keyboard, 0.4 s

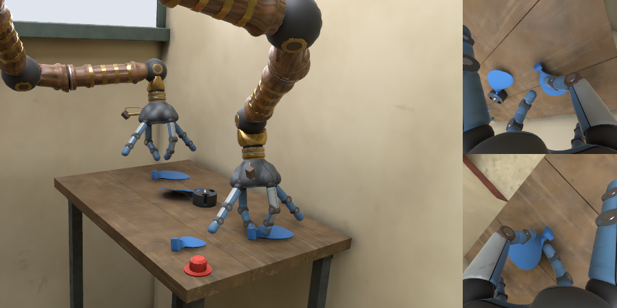R 109 526 1203, 14 94 -32, -57 34 75, 28, tips 0 -25 179, 145 0 159, 0 23 178, -145 0 158. L -200 468 1626, 15 95 -26, -72 29 63, 28, tips 0 24 178, 146 0 157, 0 -24 178, -146 0 158. Base. Camera 550, 2 27 96, 100 -7 0

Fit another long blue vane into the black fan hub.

R> z6 L> a3 f24 w7 k2 e8 l2 x1
